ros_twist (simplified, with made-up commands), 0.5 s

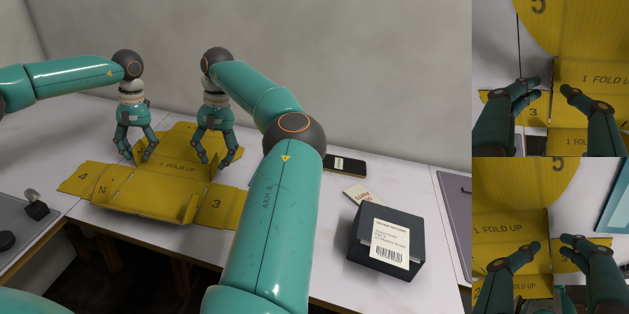R 618 -98 59, -18 1 -98, -8 -100 0, 29, tips 0 -24 145, 12 23 147, -12 22 147. L 634 116 31, -16 0 -99, -6 -100 1, 29, tips 0 24 145, 12 -23 147, -12 -22 147. Base. Camera 45 -250 537, 77 13 -62, 18 -98 2

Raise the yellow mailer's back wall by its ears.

right_twist: {linear: {x: 0.000, y: 0.000, z: 0.000}, angular: {x: 0.00, y: 0.00, z: 0.00}}
right_gripper: {position: 0.012}
right_thumb: {thumb_x: 0.000, thumb_y: 0.016, thumb_z: 0.000}
right_index: {index_x: 0.000, index_y: -0.015, index_z: 0.000}
right_middle: {middle_x: 0.000, middle_y: -0.018, middle_z: 0.000}
left_twist: {linear: {x: 0.000, y: 0.000, z: 0.000}, angular: {x: 0.00, y: 0.00, z: 0.00}}
left_gripper: {position: 0.014}
left_thumb: {thumb_x: 0.000, thumb_y: -0.013, thumb_z: 0.000}
left_index: {index_x: 0.000, index_y: 0.015, index_z: 0.000}
left_middle: {middle_x: 0.000, middle_y: 0.018, middle_z: 0.000}
cmd_vel: {linear: {x: 0.000, y: 0.000}, angular: {z: 0.000}}
